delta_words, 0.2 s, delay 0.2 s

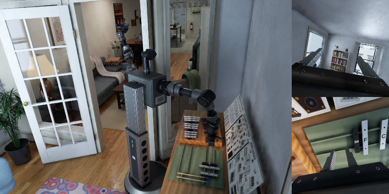R 469 1129 1393, 1 100 0, -29 1 -96, 32. L -265 160 2265, -2 -33 -94, -100 3 1, 110. Base. Camera 1241, -3 40 91, 100 6 0

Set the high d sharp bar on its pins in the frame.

R left 19 down 40 near 67 cw 1 close 1 L right 0 B500500500
